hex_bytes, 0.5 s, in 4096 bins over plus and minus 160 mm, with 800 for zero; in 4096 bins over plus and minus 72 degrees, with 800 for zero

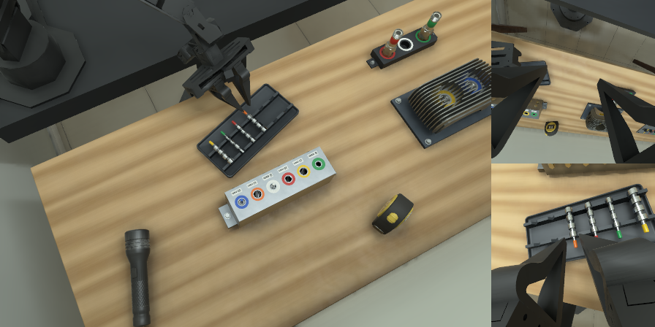R -3 698 383, 47 76 -44, -69 1 -72, 17. L 93 539 546, 3 100 0, 89 -2 45, 66. Camera 747, 0 94 34, 100 -1 0

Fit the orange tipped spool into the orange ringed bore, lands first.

7B081286B7F480280DBDA800800800800800800000
